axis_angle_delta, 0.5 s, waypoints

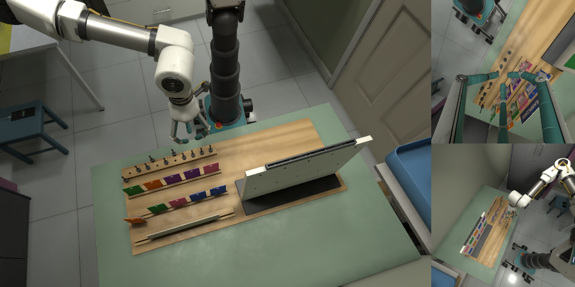R 453 -176 179, 0 -1 -100, 99 15 0, 24, tips 0 -18 200, 16 9 199, -16 9 200. Base. Camera 842 -125 889, -44 3 -90, 13 99 -4

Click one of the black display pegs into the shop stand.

position: 0.0 -0.1 0.0; rotation: 0.96 0.28 0.03 0.2; gripper: 2.4; thumb: 0.0 0.0 0.0; index: 0.1 0.1 0.0; middle: 0.0 0.0 0.0
base: -0.9 2.4 0.0
